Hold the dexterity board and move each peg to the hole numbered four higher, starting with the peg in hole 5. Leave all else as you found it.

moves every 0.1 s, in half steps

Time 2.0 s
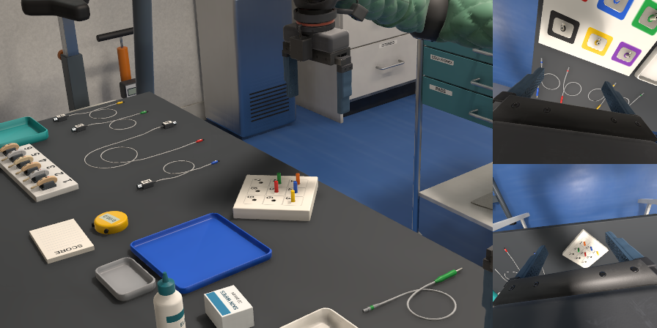C525 R521624578500600500565500424110e590612674 L562628411500600500435500576110e679601371

R503496501500500500460 L503496501500500500460
R501496497500496500460 L497498514499502503460e488494509
R497498493498490501460e489490494 L490498534498506507460e485476512
R491500488496480501460 L479500562498512511460e478478519
R485504484494472500460 L466502584496518517460e464498529
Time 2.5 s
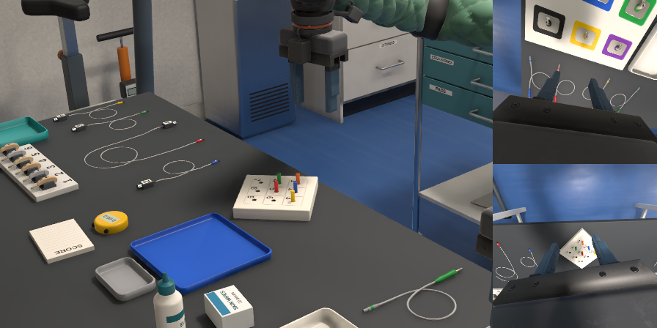C525 R519624577500600498573499432051e590612674 L558629421494600499440497580045e678597372

R481500479494468500460 L458496602495522521460
R482504481493466503475 L458502608495522521466
R483502479493466503500 L456500614496522523500
R483504479492466501500 L457500615496522523500
R481506479494464500500 L456498614496524523500
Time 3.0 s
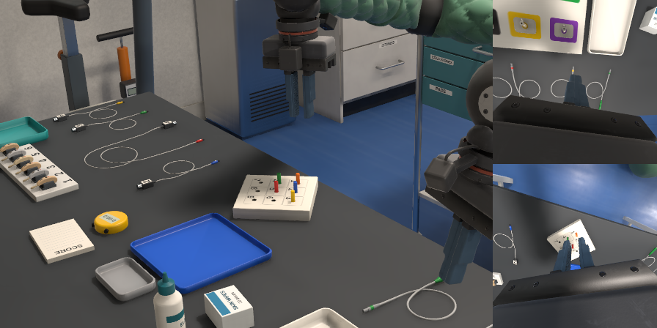C525 R513627571501600491591496459015e587609672 L546629451474596498459491591000e666597382

R481506479493464503500 L455500616496524523500
R483508479493464503500 L455500616496524523500
R484508481492464501500 L457498615496522523500
R484508481492466501500 L457498615496522523500
R485510482494466502500 L458498613494524524500
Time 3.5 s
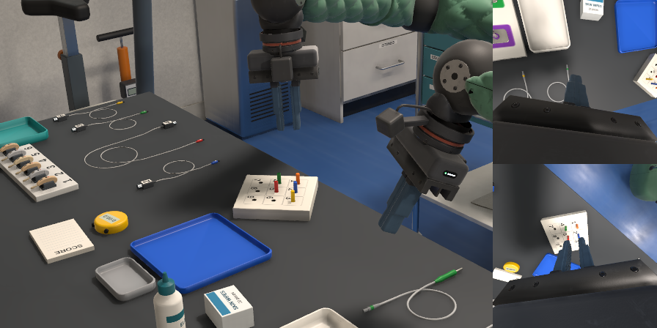C525 R507630566504599485600495492015e584605669 L533630483454589502482489598000e653598396

R486512482494464502500 L457498615494524524500
R486514482492464501500 L457498615496522523500e448522572
R487516484492466501500 L457500615496522523500
R488518485493466503500 L456504614496524523500
R490518487492464501500 L458512613496524523500
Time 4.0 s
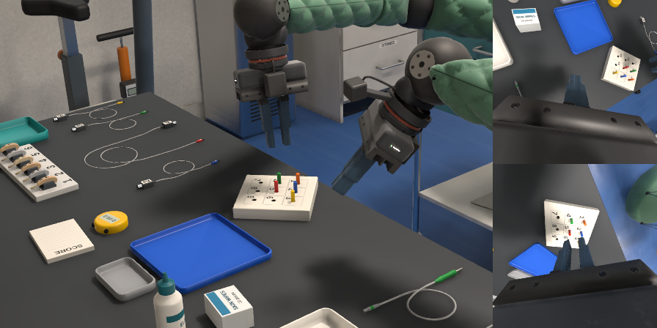C525 R503636561508598481597497526015e582602666 L521632515438578510506492600000e641600414

R492518486494464500500 L460522612496522523500
R493518488494466502500 L463530604496522523500
R496518491494470502500e491492488 L466536590495520521500e468544568
R498516494494476500500e491488488 L476532570496516519500
R500510496496482500500 L482530552499512513500
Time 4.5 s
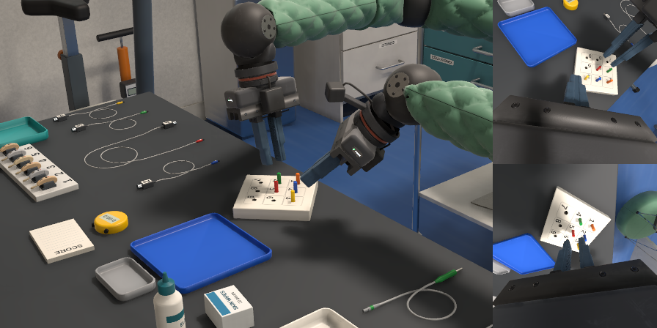C525 R501642559514597479586499552015e579600663 L512641540428566519525499597000e633607430

R501504497498488501500 L489518532499508509500
R504502499499492503500 L496510517
L500502506499502503500
R502496499500500500500
R502496499
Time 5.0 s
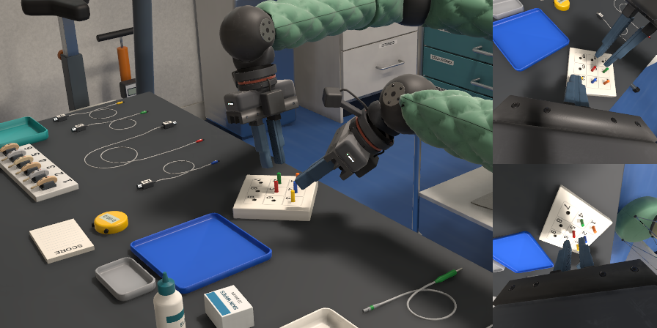C525 R501642559514597479583500556015e579600663 L510644543426564521528500596000e631609434

hold
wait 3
R506492500 L504494500
L506492500
hold
hold
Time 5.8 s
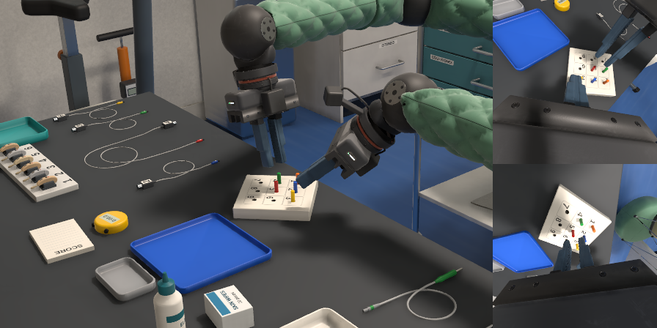C525 R501642559514597479583500556015e579600663 L511643543426564521528500596000e632609433

R502496499 L502498499
hold
R504506494 L505506496
R506518489 L506520489
R505524490 L505528490
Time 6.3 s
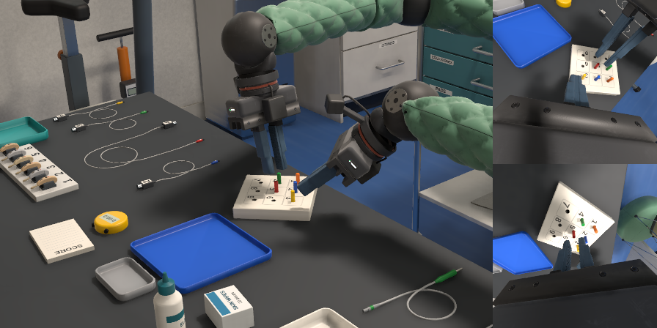C525 R501645557514597479583500556015e579599663 L511647541426564521528500596000e632610432

R503524497 L503528497
R504522500 L503524501
R504520500 L503520501
R502514499 L504512499
R502508499 L504506499
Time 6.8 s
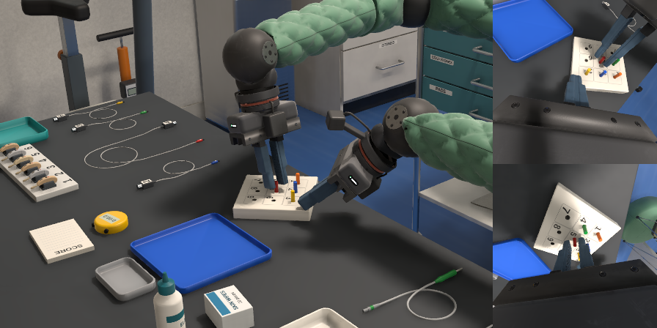C525 R501651557514597479583500556015e579600663 L511652541426564521528500596000e632613432

R502504499 L502506499
hold
hold
hold
R504494500500500500485
hold
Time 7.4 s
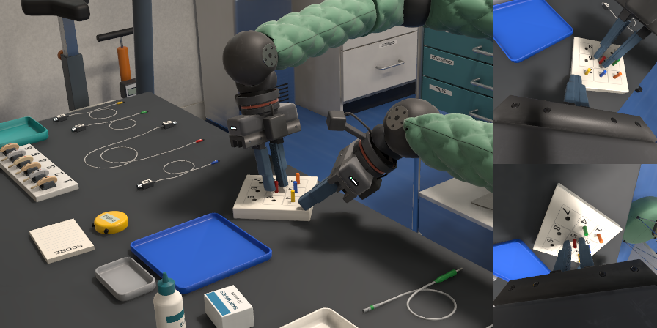C525 R502652557514597479583500556015e579600663 L511652541426564521528500596000e632614432

R502496499
hold
hold
R503490501
R503480501
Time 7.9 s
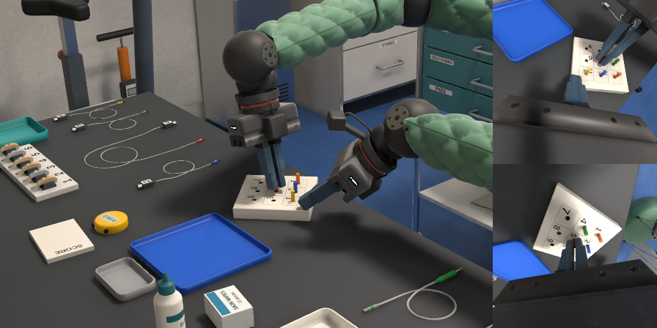C525 R501652557514597479583500556005e579600663 L511652541426564521528500596000e632614432

R502474499
R502472499
R493476492
R481482484
R472490477
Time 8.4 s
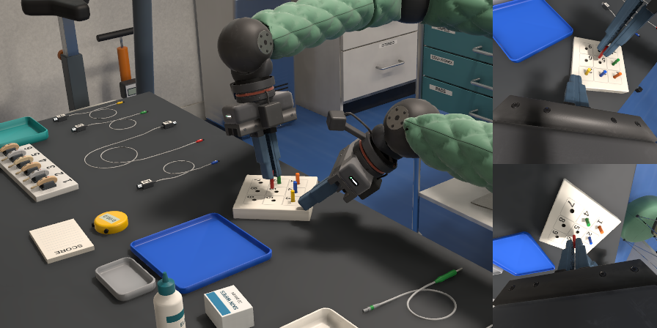C525 R499646555514597479583500556005e577597660 L511652541426564521528500596000e632614432

R469496476
R473500480 L502506499
R482502486
R491502493
R497502497
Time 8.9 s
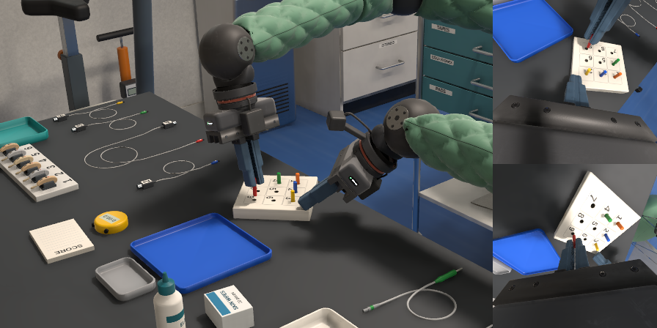C525 R492647551514597479583500556005e573591654 L511652541426564521528500596000e632614432

R502502499e493488488
R502500499
hold
hold
hold
R504496500
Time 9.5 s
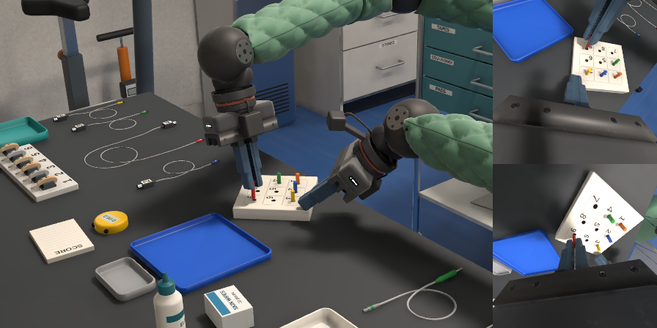C525 R492648550514597479583500556005e572590653 L511652541426564521528500596000e632614432

hold
R504498500
hold
R503496501
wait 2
R503498501
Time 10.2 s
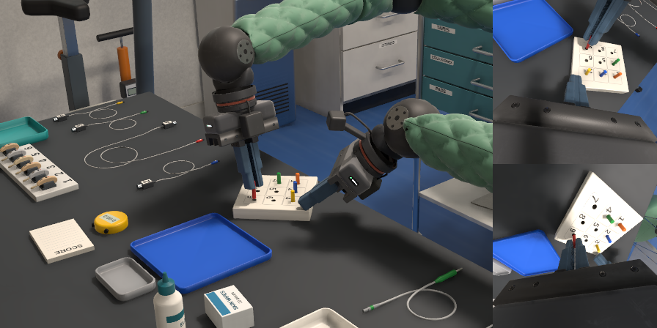C525 R492648551514597479583500556005e573590654 L511652541426564521528500596000e632614432

R503502501
R502504499
R504508499
R504512500
R503514501
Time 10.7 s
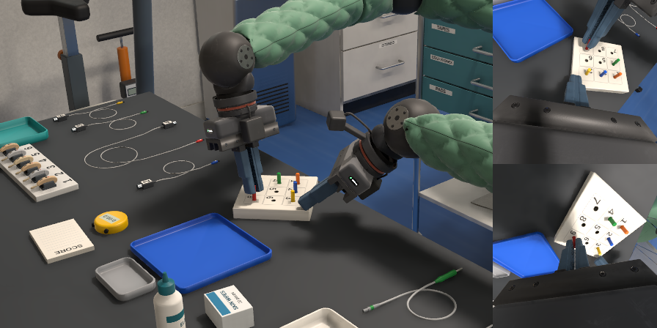C525 R492650551514597479583500556005e573591654 L511652541426564521528500596000e632614432

R503508501
hold
hold
R502498499500500500510
hold
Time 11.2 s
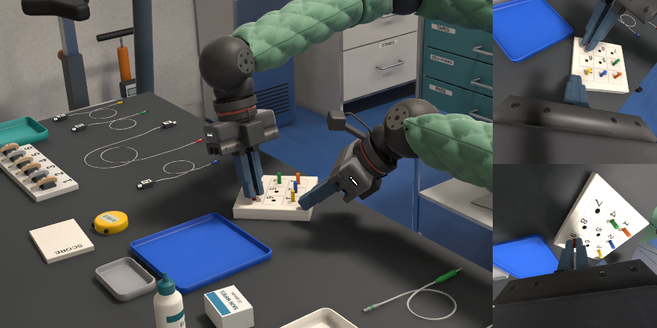C525 R492652551514597479583500556015e572591654 L511652541426564521528500596000e632614432

hold
R504496500
R504488500
R503476501
R503468503
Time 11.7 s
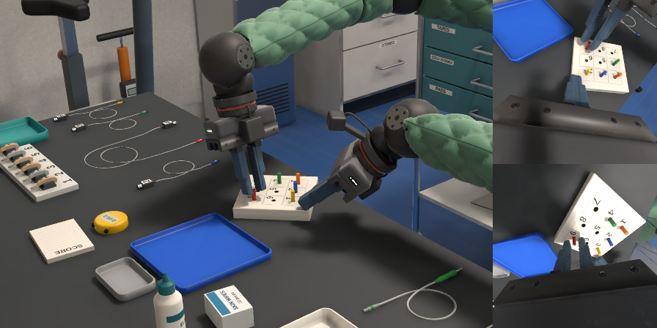C525 R492649551514597479583500556015e573591654 L511652541426564521528500596000e632614432

R509466507
R519472521
R530482538
R538492548
R538500549
